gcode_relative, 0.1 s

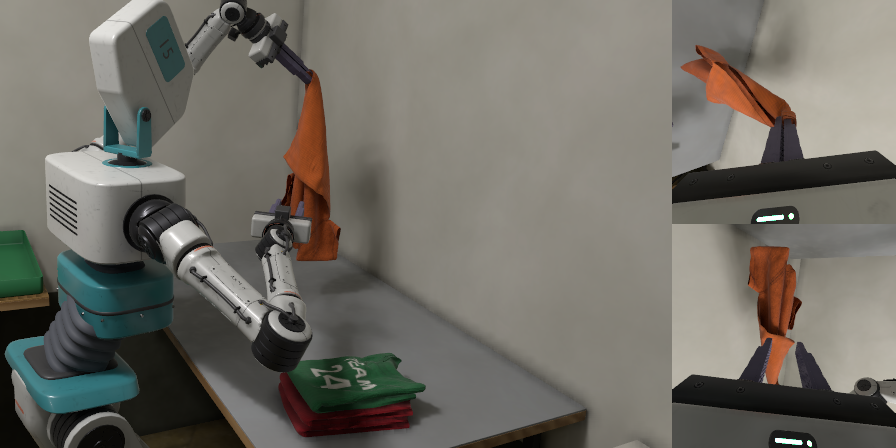R 445 -76 315, 67 74 10, -74 67 4, 44. L 572 56 612, 80 -13 -59, 59 41 70, 3. Base. Camera -509 -1384 725, 62 74 -27, 78 -63 8

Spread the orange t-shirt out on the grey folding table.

T1 G91 G1 X2.6 Y7.9 Z2.0 A2.4 B-1.0 C-0.5 S46.0
T2 G91 G1 X0.0 Y0.0 Z0.5 A-0.2 B-0.1 C0.0 S0.2
